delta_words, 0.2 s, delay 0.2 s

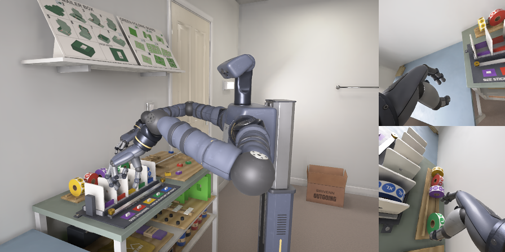R -326 359 1294, -16 98 9, -74 -6 -66, 86, tips 15 -4 124, 24 97 125, 6 98 125, -10 40 66, -21 39 60. L -195 299 735, 0 100 0, 100 0 2, 38, tips 15 -20 124, 24 -73 125, 6 -73 125, -10 -40 66, -22 -39 59. Base. Camera 492, 0 16 99, 100 0 0

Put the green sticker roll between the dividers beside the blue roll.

R left 31 down 19 away 30 tipnear 1 ccw 21 tipleft 1t500499501i500500499m500501500l501500500 L right 0 open 1t500501500i500500500m500500500r500500500l501500499 B500500500
